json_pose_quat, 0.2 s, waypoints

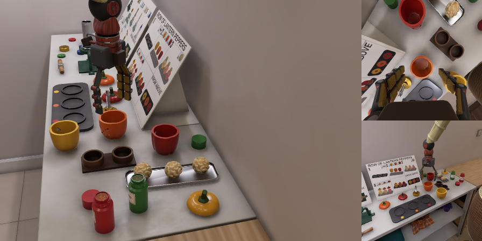R 517 229 118, 0 0 -100, -71 -71 0, 98. Camera 478 -724 630, 22 83 -52, 97 -23 4
{"arm": {"position": [0.517, 0.229, 0.118], "rotation": [0.000, -0.924, 0.382, -0.001], "gripper": 0.098}}

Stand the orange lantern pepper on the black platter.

{"arm": {"position": [0.516, 0.230, 0.093]}}
